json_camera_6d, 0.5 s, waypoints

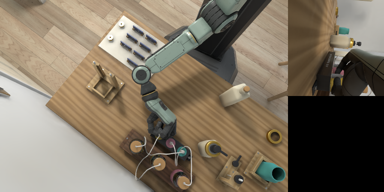R 59 167 969, -22 92 31, 91 31 -28, 0, tips 20 45 127, 25 68 131, 8 54 76, -14 52 67. Camera 1032, 0 -19 -98
{"arm": {"position": [0.059, 0.167, 0.969], "rotation": [0.353, -0.225, 0.908, 0.909, 0.311, -0.276], "gripper": 0.000, "thumb": [0.020, 0.045, 0.127], "index": [0.025, 0.068, 0.131], "middle": [0.008, 0.054, 0.076], "ring": [-0.014, 0.052, 0.067]}}

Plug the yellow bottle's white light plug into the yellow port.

{"arm": {"position": [0.059, 0.166, 0.968], "rotation": [0.351, -0.224, 0.909, 0.910, 0.311, -0.275], "gripper": 0.040, "thumb": [0.019, 0.015, 0.139], "index": [0.019, 0.098, 0.140], "middle": [0.008, 0.052, 0.089], "ring": [-0.013, 0.048, 0.079]}}
